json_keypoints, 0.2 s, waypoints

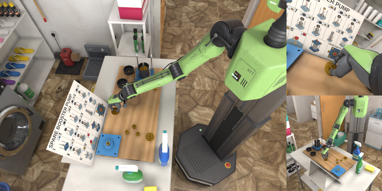R 570 -395 94, 13 9 -99, 69 -72 2, 9, tips 15 31 124, 15 64 125, 7 45 63, -10 43 56. Base. Camera 637 243 1169, -21 -50 -84, -88 48 -7
{"arm": {"points": [555.2, -406.0, 212.9, 560.5, -384.8, 94.0, 580.3, -405.5, 94.7], "thumb": [15.1, 31.0, 124.1], "index": [15.4, 64.3, 125.3], "middle": [6.8, 45.1, 62.6], "ring": [-9.9, 43.2, 56.1]}, "base": [0.0, 0.0, 0.000]}

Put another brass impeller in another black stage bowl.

{"arm": {"points": [531.3, -442.9, 227.5, 544.4, -431.9, 108.3, 557.6, -446.8, 110.0], "thumb": [16.0, 42.4, 120.7], "index": [17.1, 51.4, 121.4], "middle": [6.8, 45.2, 63.8], "ring": [-9.8, 43.2, 56.0]}}
